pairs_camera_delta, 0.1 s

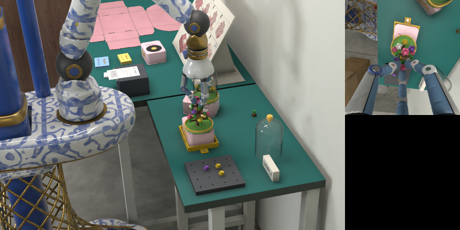R 81 -46 1751, 5 84 53, 99 3 -15, 12, tips 0 -13 147, 12 7 147, -13 7 147. Base. Camera 1053, -5 -85 -53

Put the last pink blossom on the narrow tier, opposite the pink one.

position x=+1 y=+5 z=+3 rotation rx=+0.0 ry=+0.0 rz=+0.0 grip=-12 thumb thumb_x=+0 thumb_y=+4 thumb_z=-1 index index_x=-4 index_y=-3 index_z=-2 middle middle_x=+4 middle_y=-3 middle_z=-2
